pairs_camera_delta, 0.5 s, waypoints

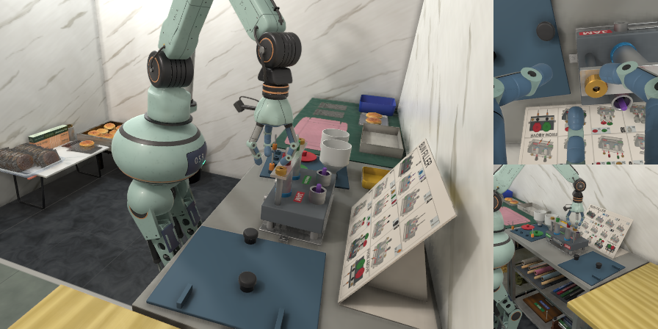R 58 -19 827, -5 91 41, 81 -20 54, 52, tips 0 -34 146, 30 17 146, -29 17 146. Base. Camera 543, 5 -91 -41

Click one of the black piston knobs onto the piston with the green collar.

position x=-41 y=+109 z=-4 rotation rx=-0.2 ry=-1.8 rz=-0.6 grip=-1 thumb thumb_x=+0 thumb_y=+0 thumb_z=+0 index index_x=+0 index_y=+0 index_z=+0 middle middle_x=+0 middle_y=+0 middle_z=+0
